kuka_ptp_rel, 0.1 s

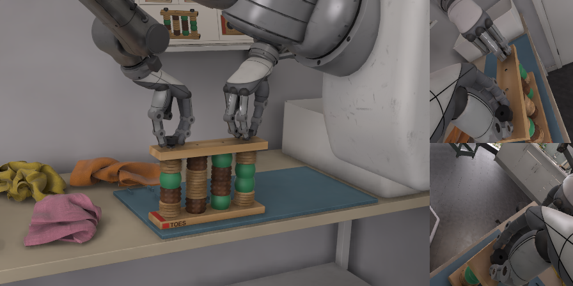R joints 101 42 -124 88 -12 42 79, 577 -28 983, 0 0 -100, -37 93 0, 22, tips 16 32 134, 26 69 135, 6 71 135, -11 46 61. L joints 100 64 -118 121 90 -15 1, 577 144 982, 1 0 -100, -33 95 -1, 22, tips 16 -32 134, 26 -70 135, 7 -71 135, -11 -46 61. Torso joints 763. Base. Camera -527 632 1288, 86 -45 -25, -46 -89 3

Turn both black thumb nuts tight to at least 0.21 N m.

R: PTP_REL {A1 0.54, A2 1.25, A3 -0.66, A4 2.96, A5 0.61, A6 -5.37, A7 3.83}
R: GRIP(7.3)
L: PTP_REL {A1 -3.71, A2 -0.06, A3 6.68, A4 -2.88, A5 7.99, A6 -6.91, A7 -12.59}
L: GRIP(7.0)
